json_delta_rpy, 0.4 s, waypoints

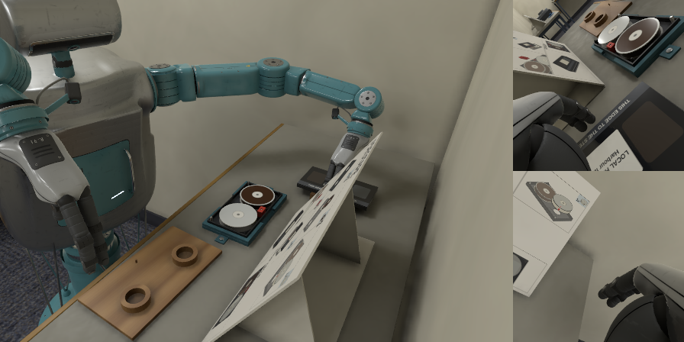R 543 -164 1082, 0 0 -100, 100 0 0, 96, tips 15 -12 123, 21 106 124, 4 106 125. L 546 469 883, 0 1 -100, -25 97 1, 96, tips 15 19 119, 21 -112 120, 4 -113 122. Base. Camera 955 -267 1416, -59 61 -53, 70 71 5

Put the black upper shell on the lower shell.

{"right": {"position": {"x": 0.1, "y": 0.0, "z": 0.0}}, "left": {"position": {"x": 0.0, "y": 0.0, "z": -7.1}, "rotation": {"roll": 0.0, "pitch": -0.1, "yaw": 0.0}, "thumb": {"thumb_x": 0.0, "thumb_y": -3.9, "thumb_z": 1.5}, "index": {"index_x": 0.5, "index_y": 4.5, "index_z": 1.5}, "middle": {"middle_x": 0.0, "middle_y": 4.5, "middle_z": 1.0}}}
